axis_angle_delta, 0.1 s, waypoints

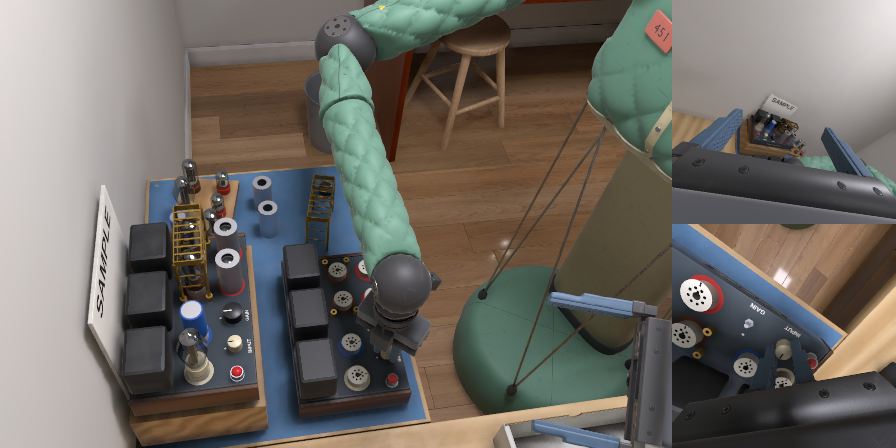R 719 112 78, -1 0 -100, -49 87 1, 20. L 735 369 518, 74 -66 -12, -57 -71 40, 110. Base. Camera 1064 509 1061, -31 -54 -78, -89 45 4

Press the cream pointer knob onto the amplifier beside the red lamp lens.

right position: 0.0 0.0 -1.3; gripper: 1.1
left position: 0.0 0.0 0.0; rotation: 0.98 -0.17 0.03 0.1
base: 0.0 0.0 0.0
